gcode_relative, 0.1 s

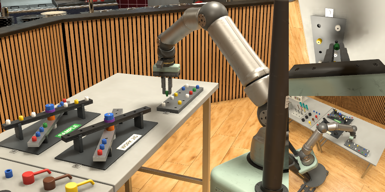R 640 -47 871, 0 0 -100, 79 62 0, 15. Base. Camera -646 965 1422, 78 -54 -33, -58 -81 -4

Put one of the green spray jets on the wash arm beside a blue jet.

G91 G1 X-7.4 Y16.7 Z11.2 A-0.4 B0.3 C0.6 S0.0
